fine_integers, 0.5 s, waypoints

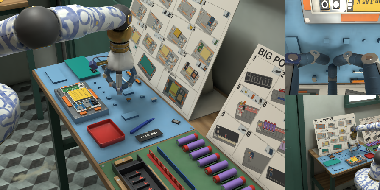R 485 -198 41, -2 1 -100, 69 72 0, 8, tips 0 -15 130, 9 5 129, -9 5 129. Base. Camera -206 -1054 717, 57 62 -53, 73 -68 0
48463,-19786,4089,-11606,-28977,-107,838,0,-1522,13009,929,527,12899,-921,538,12903,0,0,0

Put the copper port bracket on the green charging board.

50033,-21849,2538,-11670,-29135,39,1710,0,-1680,13294,1454,884,13288,-1445,795,13292,-1,-5,-1
